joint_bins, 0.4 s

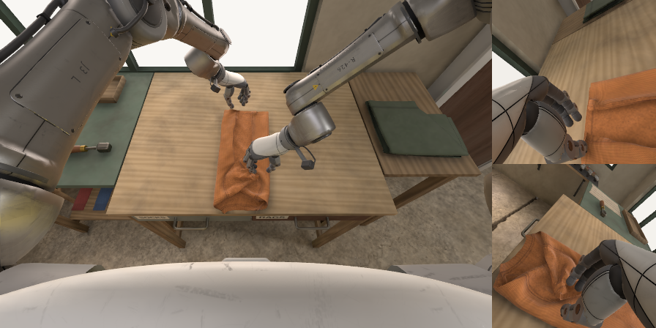R joints 101 39 -127 112 -134 3 -135, 451 -49 869, 0 0 -100, 12 99 0, 29, tips 15 28 134, 25 73 136, 6 73 136, -12 74 131. L joints 99 15 -143 52 -154 -28 -78, 752 34 859, 0 0 -100, -48 88 0, 30, tips 15 -28 134, 25 -73 135, 7 -74 135, -11 -74 131. Torso joints 764. Base. Head 0 59. Camera 126 0 1446, 51 0 -86, 0 -100 0

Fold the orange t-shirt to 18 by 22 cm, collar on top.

130 147 130 122 142 134 142 74 128 128 128 128 128 128 128 128 128 128 128 128 142 140 124 157 144 151 138 74 128 128 128 128 128 128 128 128 128 128 128 128 128 128 128 128 128 128
